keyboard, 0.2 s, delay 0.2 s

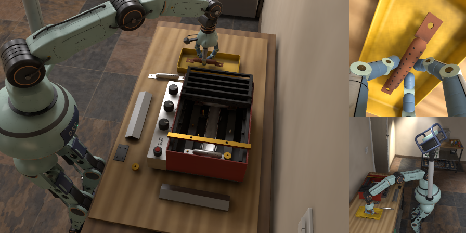R 130 1065 1186, -1 100 -6, 20 6 98, 21, tips 0 -22 147, 13 10 145, -14 11 145. Base. Camera 1954, 0 77 63, 100 0 0

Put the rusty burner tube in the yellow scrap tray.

> f6 x15
